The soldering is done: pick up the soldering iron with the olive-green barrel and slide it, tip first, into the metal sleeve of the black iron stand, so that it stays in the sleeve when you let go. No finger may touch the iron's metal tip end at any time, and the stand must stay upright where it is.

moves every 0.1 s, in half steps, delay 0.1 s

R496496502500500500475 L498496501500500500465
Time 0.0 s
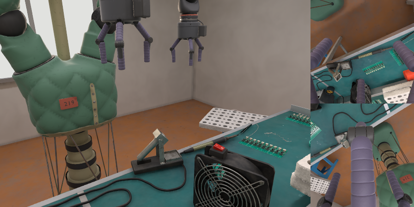C520 R481523379500600500415500448102e408430416 L530537466500600500585500552102e491415517

R500498504 L498498492500494500500
R504500509501502497500 L500500480500484500500
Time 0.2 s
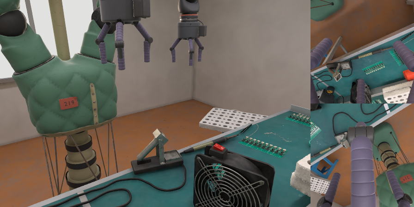C520 R482523380500600500415500448102e408430416 L530537466500600500585500553101e491415516

R512506516501506497500 L502508462500472500500
R520512524502508495500 L505514445500462500500
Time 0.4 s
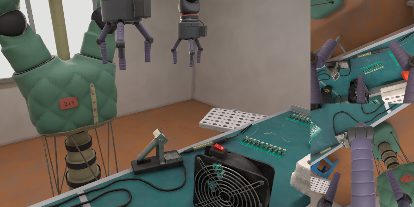C520 R482523380501600500414501449091e408430416 L530537463500600500581500558074e493416515

R525522530504510494500 L509522434499454498500
R532530536504512494500 L509528430499450498500
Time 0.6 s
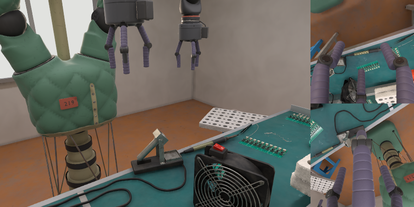C520 R485525383502600501413502451077e409431416 L531539458500600500573500568067e495418511

R531540538504512494500 L508534428499450498500
R531546538504512494500 L508540428500450500500
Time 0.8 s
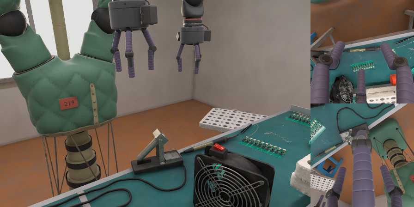C520 R488528386504600502411504454077e412432417 L532542452500600500563500578067e498420506

R530552536503512492500 L508546428500450500500
R529554533503512492500 L509552430499448498500
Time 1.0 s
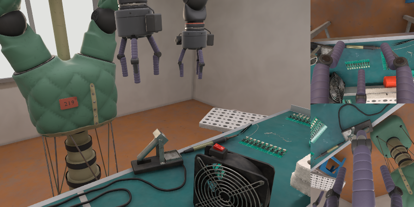C520 R491532388505600503410506457077e414434417 L533546446500600501551500586067e501424501

R526556532503512492500 L507556430497448499500
R523558531504510494500 L506560433497448499500
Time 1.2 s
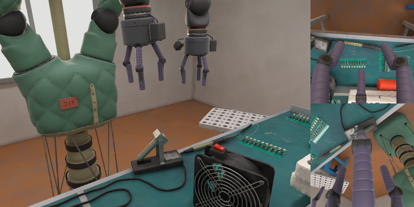C520 R493537391507600503409508460077e416435417 L534551440500600501538500593067e504428495

R523558529504510494500 L506564438497450499500
R521560526503510492500 L507566439499450498500
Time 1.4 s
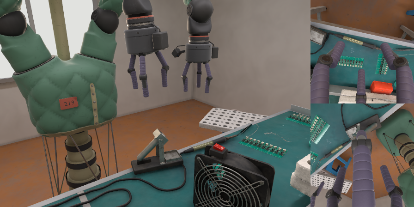C520 R495542393509600504408510463077e418438417 L534556435500600500524500597067e506432490

R520562524501510493500 L506568442499450498500
R519562522501510493500 L505570445499450498500
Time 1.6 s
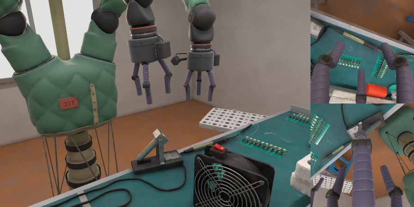C520 R497547395511599504407512466077e420440417 L535562430500600500510500599067e508437485

R516562519501510493500 L506570451499450498500
R515560517502510495500 L505572455499448498500
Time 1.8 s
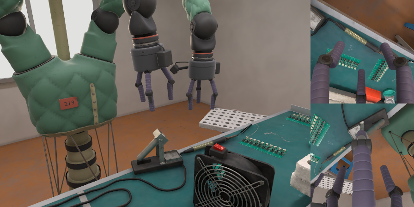C520 R499553397513599504406513468077e422443417 L536568426500600500496500600067e510442480

R512552512502508495500 L504572463500450500500
R510546511502508495500 L503572468498450501500
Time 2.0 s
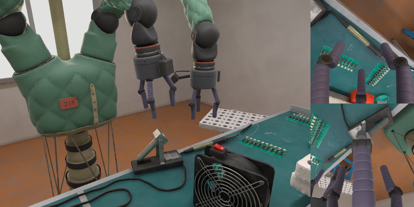C520 R500558398514599505405515471077e424445416 L536574422500600501481499598067e512448476

R506536508 L501562475497456499500
R503526505500504496500 L499550483499464498500
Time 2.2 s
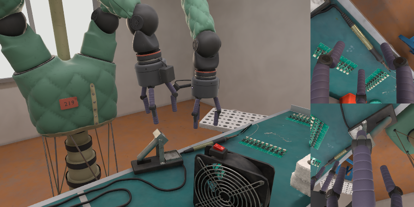C520 R501561399515599505405516473077e425447416 L537580420500600500468500595067e513453473

R500516504 L498532490499476498500
hold
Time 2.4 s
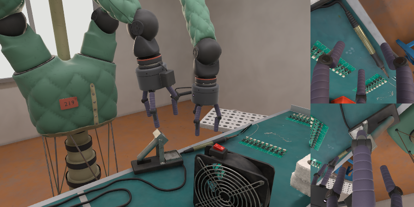C520 R502563399516599505405517474077e425448416 L536584419500600500460500592067e514456471

hold
hold
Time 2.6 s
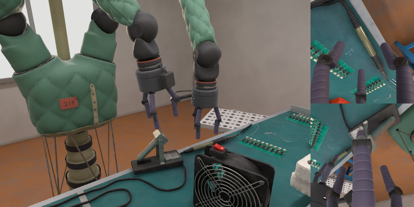C520 R502564399516599505405517474077e425449416 L537585418500600500458500591067e514456471

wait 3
L496494502
R496494500 L496492502
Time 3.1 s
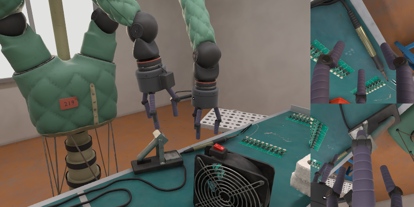C520 R502564399516599505405517474077e425449416 L537585418500600500458500591067e514456471

hold
hold
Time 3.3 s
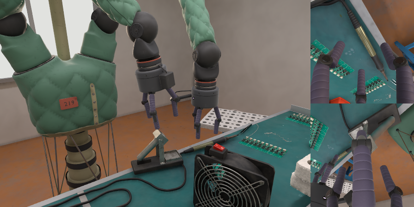C520 R501564399517599505405517474077e425448416 L536584419500600500458500591067e514456471

R496496502
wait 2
R504516505 L497516504500498500500
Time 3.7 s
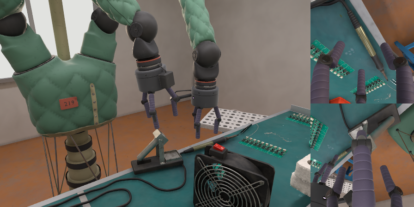C520 R501563399517599505405517474077e425448416 L536584419500600500458500591067e514456471

R510536506500502500500 L496536506
R512558507 L496560506
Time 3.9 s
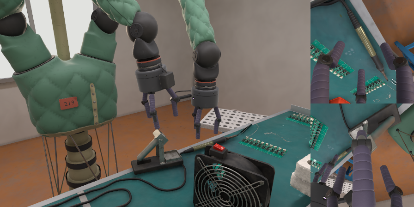C520 R502566399516599505405517474077e426450416 L536586419500600500458500591067e514458471

R510566506500502500489 L497568504500498500487
R504560505 L499560503
